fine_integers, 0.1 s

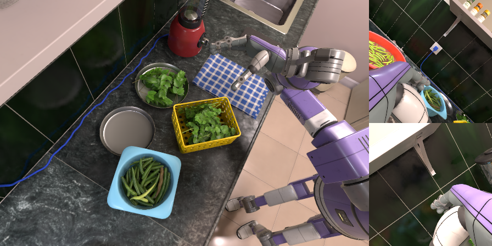R 375 -492 419, 92 1 -38, 3 -100 5, 96, tips 15 -12 123, 21 106 124, 4 106 125, -13 107 122. L 449 47 298, -28 -93 -24, -96 28 3, 96, tips 15 12 123, 21 -106 124, 4 -106 125, -13 -107 122. Camera 648 -238 824, -28 -32 -90, -92 37 15
37510,-49226,41866,25952,836,17347,9600,1492,-1200,12307,2112,10562,12425,393,10631,12533,-1256,10666,12164,44924,4732,29765,11601,-15063,8677,9600,1500,1196,12309,2112,-10563,12425,397,-10617,12531,-1257,-10692,12153

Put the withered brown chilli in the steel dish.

37510,-49226,41866,25952,836,17347,9600,1492,-1200,12307,2112,10562,12425,393,10431,12533,-1256,10666,12164,44924,4732,29765,11601,-15063,8677,9600,1500,1196,12309,2112,-10563,12425,397,-10617,12531,-1257,-10692,12153
